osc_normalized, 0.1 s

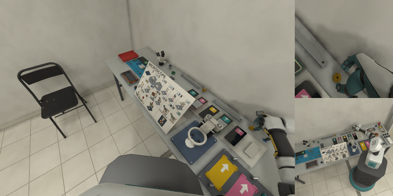R 441 -649 47, 0 0 -100, 82 -58 0, 44, tips 15 17 125, 24 77 126, 7 74 125, -10 40 66, -21 39 59. Base. Camera 82 3 689, 63 7 -78, 10 -99 -1

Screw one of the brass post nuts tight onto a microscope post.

[-0.001, 0.001, -0.054, -0.009, -0.007, -0.011, 0.05, 0.000, 0.000, 0.000, 0.000, 0.000, 0.000, 0.000, 0.000, 0.000, 0.000, 0.000, 0.000, 0.000, 0.000, 0.000, 0.000, 0.000, 0.000]
